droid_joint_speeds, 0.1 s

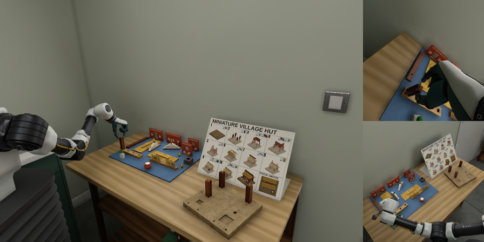R joints 51 -9 63 -27 -80 32, 676 -204 122, 0 0 -100, 87 -50 0, 18, tips 15 23 125, 15 70 126, 6 43 74, -10 40 66, -22 39 60. Torso joints 323. Base. Camera -583 -764 665, 93 13 -33, 12 -99 -5

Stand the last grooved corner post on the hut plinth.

[-0.05, -0.01, -0.07, -0.02, 0.12, 0.05, 0.81, 0.000, 0.000, 0.000, 0.000, 0.000, 0.000, 0.000, 0.000, 0.000, 0.000, 0.000, 0.000, 0.000, 0.000, 0.000, 0.000, 0.000, 0.000, 0.00]
